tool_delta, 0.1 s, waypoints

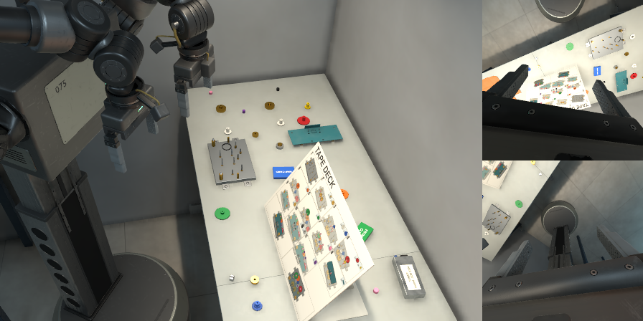R -201 677 693, 0 100 0, -40 0 -92, 110. L -99 726 915, 0 100 0, 40 0 92, 110. Base. Camera 1231, 1 72 70, 100 -1 0

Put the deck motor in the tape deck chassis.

R500499500 L499506505 B500500500
